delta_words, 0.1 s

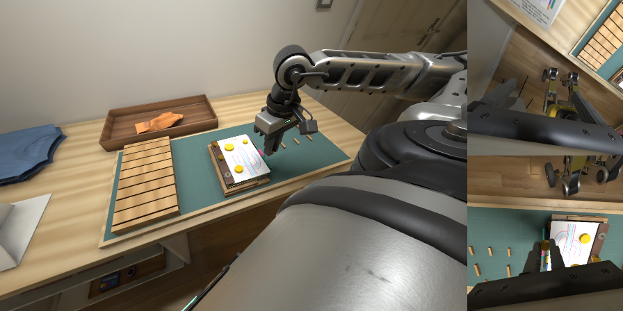R 105 310 308, 0 100 0, -81 0 -59, 17. L -357 60 -49, 0 100 0, 75 0 66, 110. Base. Head -41 48. Camera 424, 0 74 68, 100 0 0

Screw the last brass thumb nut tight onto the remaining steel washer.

R left 54 near 23 ccw 22 close 17 L right 0 B500500500
